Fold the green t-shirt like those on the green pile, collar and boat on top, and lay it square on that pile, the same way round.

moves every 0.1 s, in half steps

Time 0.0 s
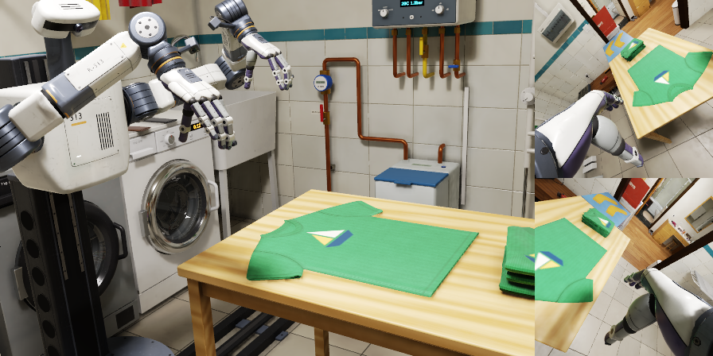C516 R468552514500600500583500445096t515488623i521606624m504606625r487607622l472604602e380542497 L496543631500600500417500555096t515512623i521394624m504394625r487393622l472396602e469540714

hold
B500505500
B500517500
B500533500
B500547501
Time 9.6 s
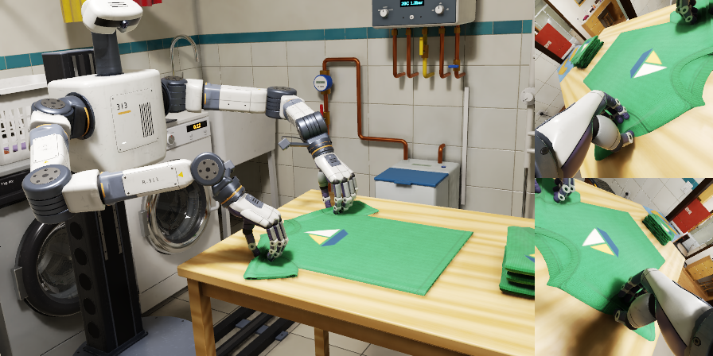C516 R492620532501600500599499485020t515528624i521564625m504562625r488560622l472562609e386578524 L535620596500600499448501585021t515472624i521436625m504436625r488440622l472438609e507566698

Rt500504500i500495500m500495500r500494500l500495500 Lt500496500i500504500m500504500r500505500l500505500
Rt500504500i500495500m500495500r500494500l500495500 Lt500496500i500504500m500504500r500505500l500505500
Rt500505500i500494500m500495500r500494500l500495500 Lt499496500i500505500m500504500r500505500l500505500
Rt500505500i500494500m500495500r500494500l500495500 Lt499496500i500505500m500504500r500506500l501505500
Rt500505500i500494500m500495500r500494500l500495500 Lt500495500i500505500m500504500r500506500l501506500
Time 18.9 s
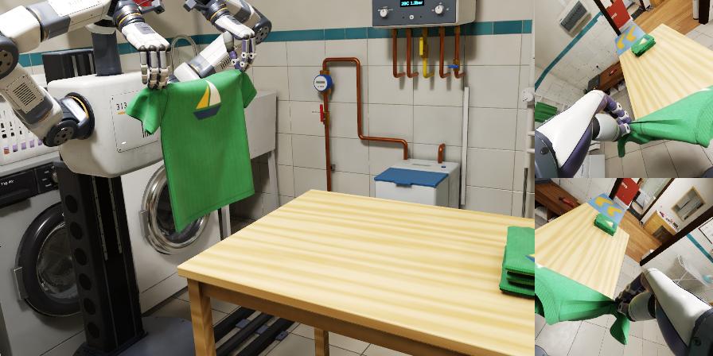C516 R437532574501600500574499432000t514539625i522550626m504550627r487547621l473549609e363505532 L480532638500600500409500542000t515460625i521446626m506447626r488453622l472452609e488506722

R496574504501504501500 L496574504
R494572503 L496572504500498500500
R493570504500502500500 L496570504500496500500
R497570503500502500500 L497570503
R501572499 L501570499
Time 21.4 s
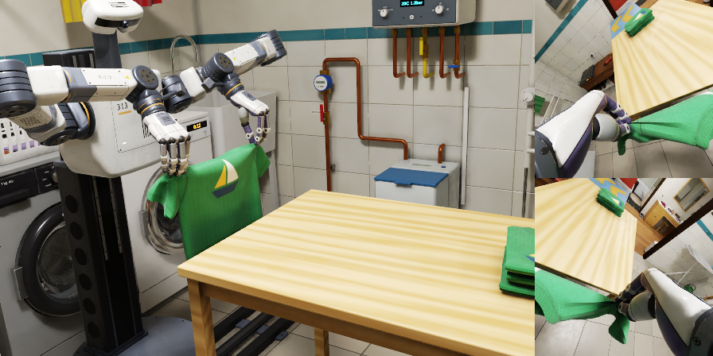C516 R444581570500600500570500429000t514539625i522550626m504550627r487547621l473549609e373523523 L486581634500600501407499537000t515460625i521446626m506447626r488453622l472452609e499525718

hold
hold
hold
hold
hold
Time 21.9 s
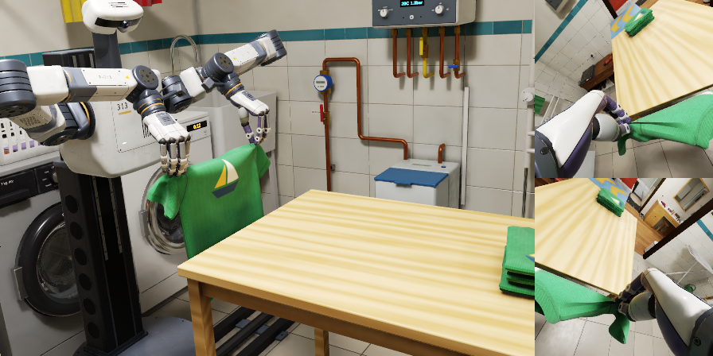C516 R444581570500600500570500429000t514539625i522550626m504550627r487547621l473549609e373523523 L486581634500600501407499537000t515460625i521446626m506447626r488453622l472452609e499525718

hold
hold
hold
hold
hold
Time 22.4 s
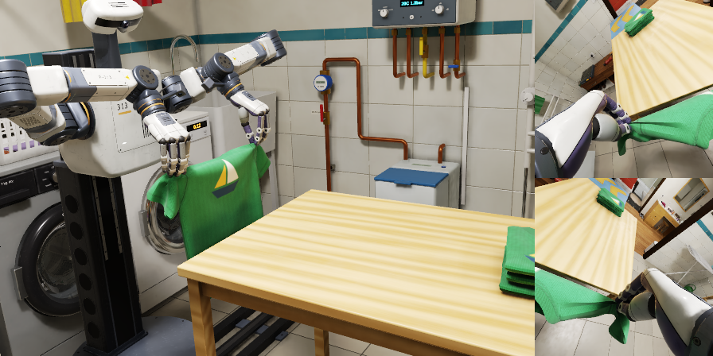C516 R444581570500600500570500429000t514539625i522550626m504550627r487547621l473549609e373523523 L486581634500600501407499537000t515460625i521446626m506447626r488453622l472452609e499525718

hold
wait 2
R503506497 L503506497
R504516496 L506516497
R510528493 L512528495
R513536491 L515536492499500499500
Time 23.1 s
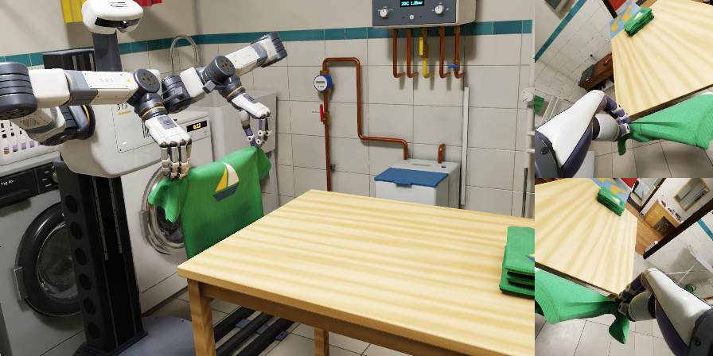C516 R445584569500600500570500429000t514539625i522550626m504550627r487547621l473549609e374525523 L487584633500600501407500537000t515460625i521446626m506447626r488453622l472452609e500526717

R518544487 L520544490
R521546484 L523546487
R525548480 L526546484
R528546480e520518498 L529546481e508522488
R532542479499502499500 L533544480e508516485
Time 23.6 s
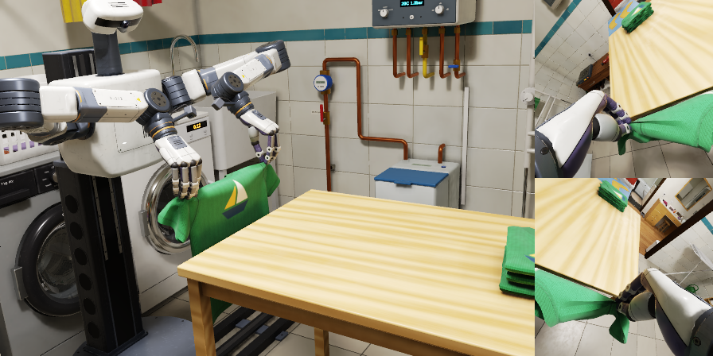C516 R450595565500600500570501429000t514539625i522550626m504550627r487547621l473549609e377531522 L493595630500600500407500537000t515460625i521446626m506447626r488453622l472452609e503532714

R535536476 L536538478
R538532473 L539532475
R541530471 L542528472
R542526469 L544524474
R544520471500500500500 L544522474
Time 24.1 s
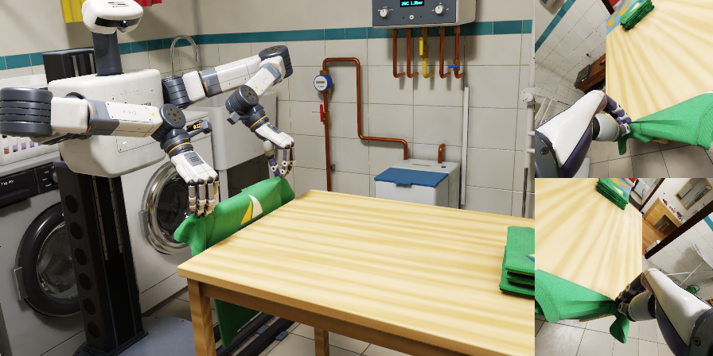C516 R460604558500600500570500428000t514539625i522550626m504550627r487547621l473549609e382536521 L503603623500600500407500537000t515460625i521446626m506447626r488453622l472452609e505537710

R544518471 L544518471
R545516469e521506505 L545516469e504506478
R547516468e521504505 L547514468e504502478
R547512468 L548512470
R547510468499500499500 L548510470499500499500
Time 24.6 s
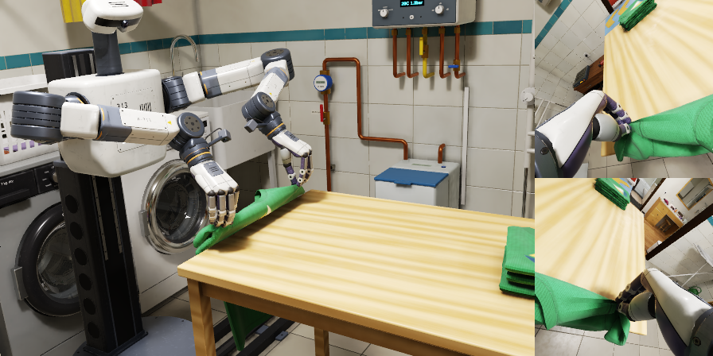C516 R471608550500600500570500428000t514539625i522550626m504550627r487547621l473549609e387538523 L515607615500600500407500537000t515460625i521446626m506447626r488453622l472452609e506539705

R547508468 L548508470
R547506468497500497500 L548506470499500496500
R548504470497500497500 L548504470
R547504468496500496500e525502510 L547504468497500494500e501502472
R548504470 L547504468
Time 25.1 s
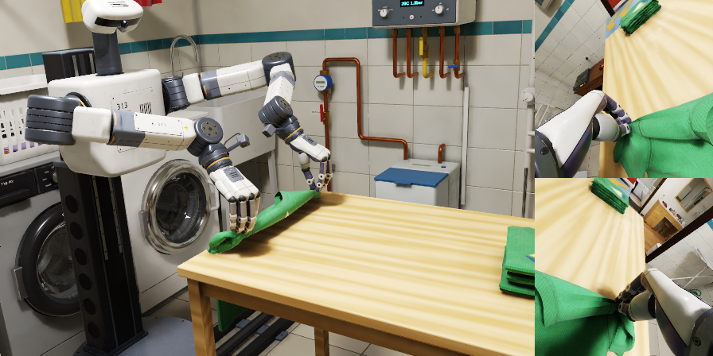C516 R483609542501600498570498428000t514539625i522550626m504550627r487547621l473549609e393540524 L527609608502600499407502537000t515460625i521446626m506447626r488453622l472452609e507541698

R547502468496500496500 L548504470499500496500
R547504468 L548504470499498496500
R547504468497500497500 L547502468
R548504467497500497500 L548502470496500496500
R548502467496500496500e530506516 L550502468e499504469
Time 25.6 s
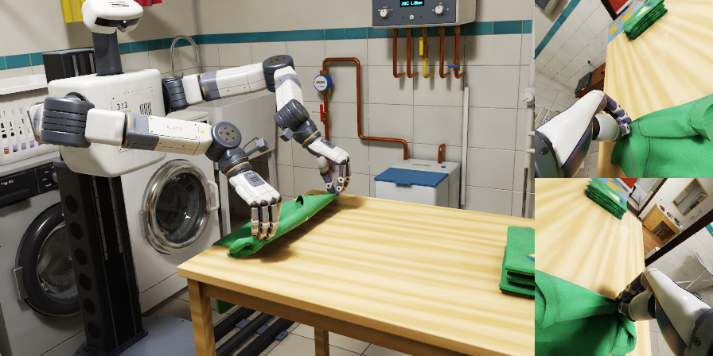C516 R495610534504600496570495429000t514539625i522550626m504550627r487547621l473549609e399542527 L539610600505600498407506536000t515460625i521446626m506447626r488453622l472452609e507543691

R550500468e532504517 L548504470497500494500
R548502470496500496500e533504518 L547502468
R547504468496500496500e528514515 L547502468497500494500
R545504469493500495500e529516517 L548502470498500491500
R547502468490500492500e526514517 L548502470495500488500
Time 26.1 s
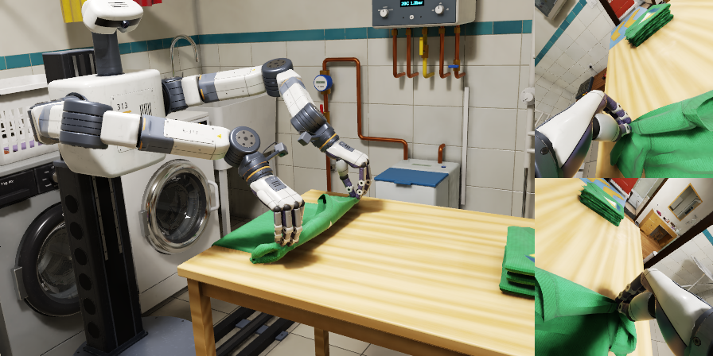C516 R507611526507600493570490429000t514539625i522550626m504550627r487547621l473549609e407545531 L551611592510599496407510536000t515460625i521446626m506447626r488453622l472452609e506545682

R545502469491500490500 L547502471495500488500
R545502469491500490500 L547502471495500488500
R545502469492500491500 L547502468496500487500
R548502470491500490500 L547504468496500487500
R547504468491502490500 L545502469495500488500
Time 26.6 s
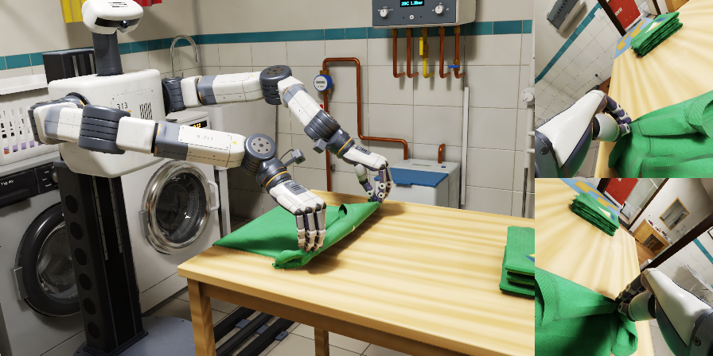C516 R519611518514598485568479430000t514539625i522550626m504550627r487547621l473549609e414549536 L563611584519598493409521536000t515460625i521446626m506447626r488453622l472452609e504550673

R547502468489500491500 L545500469494500487500
R547502471490500492500e534516534 L547502471495500486500
R547500471491500490500 L547502471496498487500
R539502475492500491500 L541504474496498490500
R531502477493500493500 L534500477495500491500e483514461
